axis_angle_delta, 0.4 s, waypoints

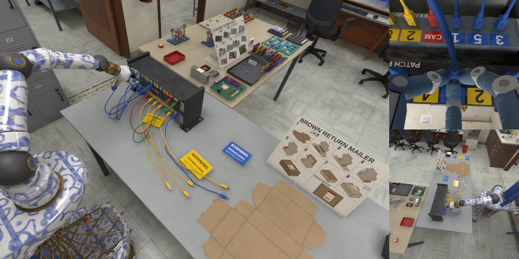R 710 272 190, 70 -2 -71, 34 88 32, 6, tips 0 -14 144, 12 7 145, -4 2 145. Base. Camera 166 -582 944, 52 38 -77, 67 -74 8

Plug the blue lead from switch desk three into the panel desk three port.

position: 0.8 0.0 -0.2; rotation: 0.51 -0.81 0.29 1.7; gripper: 0.0; thumb: 0.1 1.1 -0.6; index: -1.1 -1.2 -0.8; middle: 0.3 -0.3 -0.2
